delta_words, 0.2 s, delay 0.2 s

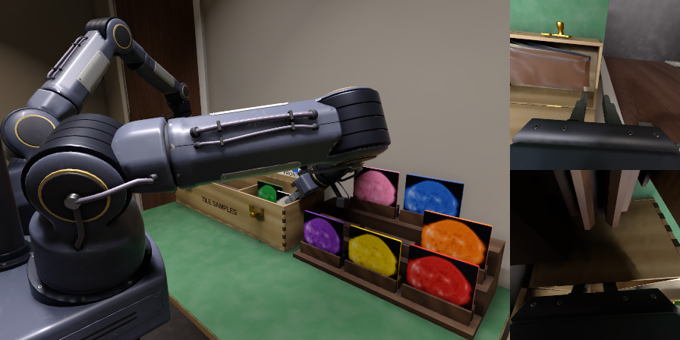R 97 309 826, -50 68 53, -73 0 -68, 22. L -246 224 1172, 15 98 15, -69 0 73, 28. Base. Camera 412, -1 25 97, 100 3 0

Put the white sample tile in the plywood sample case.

R left 4 up 3 away 5 tipnear 9 tipright 8 L right 0 tipaway 0 B500500500
